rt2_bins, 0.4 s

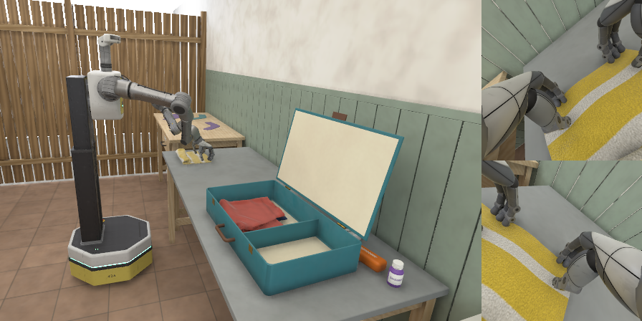R 661 -79 18, 0 4 -100, 99 13 0, 31, tips 15 27 134, 25 74 136, 6 74 135, -11 74 131. L 649 93 18, 0 -5 -100, -100 9 -1, 30, tips 15 -27 134, 25 -74 136, 6 -74 135, -12 -75 131. Base. Camera 185 -2140 685, 32 90 -30, 95 -32 5

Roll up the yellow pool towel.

0 124 128 128 128 128 128 215 129 131 128 128 123 127 128 125 128 128 124 128 124 128 128 128 128 128 218 128 124 128 128 133 127 128 132 128 128 131 128 128 128 128
